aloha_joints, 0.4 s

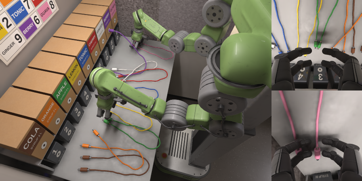R joints 29 -1 51 51 144 115 36, 513 -427 867, 12 -3 -99, 23 97 0, 24, tips 18 -20 130, 18 20 131, -18 20 131, -18 -20 131. L joints -3 -24 79 65 116 153 28, 481 179 997, 10 0 -99, 0 100 0, 24, tips 18 20 131, 18 -20 131, -18 -20 131, -18 20 131. Torso joints 757. Base. Camera 221 503 1721, 19 -53 -83, -96 -27 -4
[-0.044, -0.415, 1.386, 1.137, 2.022, 2.667, 0.491, 0.19, 0.018, 0.020, 0.131, 0.018, -0.020, 0.131, -0.018, -0.020, 0.131, -0.018, 0.020, 0.131, 0.505, -0.012, 0.889, 0.887, 2.508, 2.011, 0.636, 0.19, 0.018, -0.020, 0.130, 0.018, 0.020, 0.131, -0.018, 0.020, 0.131, -0.018, -0.020, 0.131, 0.757, 0.000, 0.000, 0.000]

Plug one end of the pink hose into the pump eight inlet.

[-0.045, -0.414, 1.385, 1.135, 2.021, 2.667, 0.491, 0.19, 0.018, 0.021, 0.131, 0.018, -0.019, 0.130, -0.018, -0.019, 0.130, -0.018, 0.020, 0.130, 0.505, -0.013, 0.870, 0.893, 2.525, 1.980, 0.652, 0.10, 0.018, -0.014, 0.130, 0.018, 0.012, 0.131, -0.018, 0.013, 0.131, -0.018, -0.013, 0.131, 0.757, 0.000, 0.000, 0.000]
